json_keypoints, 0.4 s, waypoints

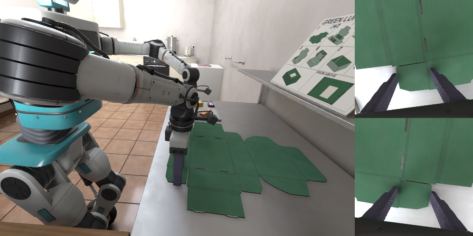R 481 -154 16, 1 7 -100, -8 -99 -7, 80. L 506 156 16, -1 -7 -100, -8 -99 7, 80. Camera 479 -612 398, -2 92 -39, 100 5 5
{"right": {"points": [480.4, -162.1, 135.6, 485.2, -104.3, 19.3, 477.0, -203.7, 12.5]}, "left": {"points": [506.7, 164.1, 135.7, 502.0, 106.4, 19.3, 510.0, 206.0, 12.7]}}

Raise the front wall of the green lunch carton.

{"right": {"points": [449.9, -162.4, 135.7, 453.0, -104.8, 19.3, 448.0, -204.1, 12.7]}, "left": {"points": [466.2, 163.4, 136.1, 463.4, 105.5, 19.8, 468.5, 204.9, 12.9]}}
